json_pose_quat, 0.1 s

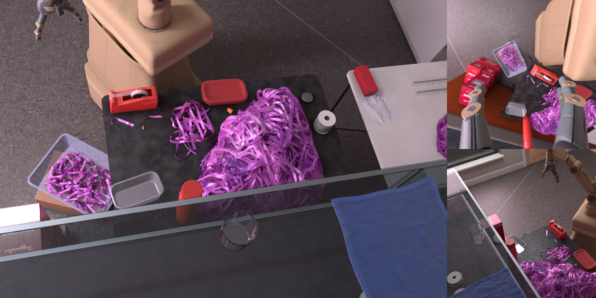R 60 -337 365, 0 0 -100, 0 100 0, 106, tips 0 -63 122, 10 62 123, -10 62 123. Camera 914 -679 1445, -24 38 -89, 66 74 14
{"arm": {"position": [0.060, -0.337, 0.365], "rotation": [0.001, 0.000, 1.000, 0.000], "gripper": 0.106, "thumb": [0.000, -0.063, 0.122], "index": [0.010, 0.062, 0.123], "middle": [-0.010, 0.062, 0.123]}}

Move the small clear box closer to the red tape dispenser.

{}
